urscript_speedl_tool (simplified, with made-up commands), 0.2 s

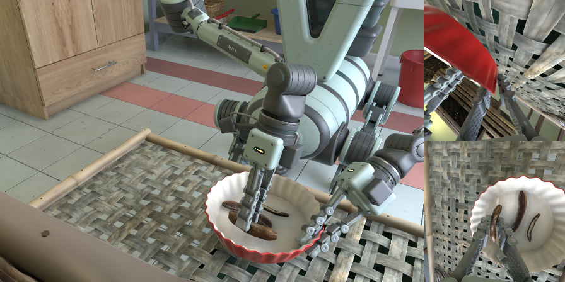R 71 437 474, -21 96 -16, 56 26 79, 16. L 178 471 449, -73 51 -45, 66 69 -29, 14. Camera 896, 1 52 86, 100 -2 0

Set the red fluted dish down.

right: speedl(in_tool([0.002, -0.002, -0.006, 0.00, 0.00, 0.00]), a=5)
right: rq_move(222)
left: speedl(in_tool([0.000, 0.000, 0.000, 0.00, 0.00, 0.00]), a=5)
left: rq_move(255)
